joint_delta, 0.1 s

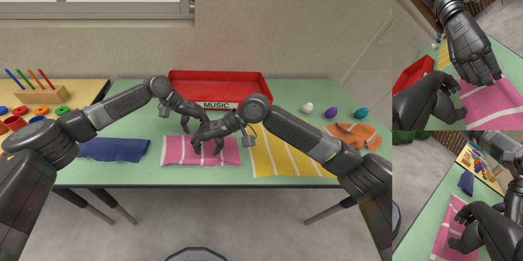R joints 69 35 -62 101 88 -68 -25, 463 -37 53, -4 6 -100, 13 99 6, 40, tips 14 20 124, 21 74 125, 4 75 125, -13 75 122, -28 77 109. L joints 84 22 -77 71 103 -62 -41, 563 3 52, -5 -7 -100, -14 99 -6, 41, tips 15 -19 124, 21 -75 125, 4 -75 125, -13 -75 121, -28 -77 109. Torso joints 206. Base. Head 0 40. Camera 142 0 511, 68 0 -74, 0 -100 0

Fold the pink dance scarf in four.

R501464492458522484432501t501499500i500501500m500499500r500500500l501501500 L493460506446517469425501t500500500i500500500m500500500r500501500l500501500 B500500500
